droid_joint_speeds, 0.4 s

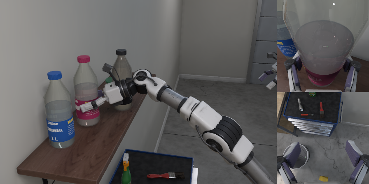R joints 167 10 77 25 -69 114, 583 -221 1558, 37 52 -77, 83 -56 3, 96. L joints 149 26 38 -77 -56 -125, 630 719 1662, 39 87 -31, 91 -41 0, 73. Torso joints 835. Camera -228 1028 2068, 79 -49 -38, -53 -85 0

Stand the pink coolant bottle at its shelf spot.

[0.01, 0.01, 0.01, -0.01, 0.00, 0.00, 0.00, 0.02, -0.01, 0.03, -0.02, -0.01, 0.02, 0.29, 0.000]
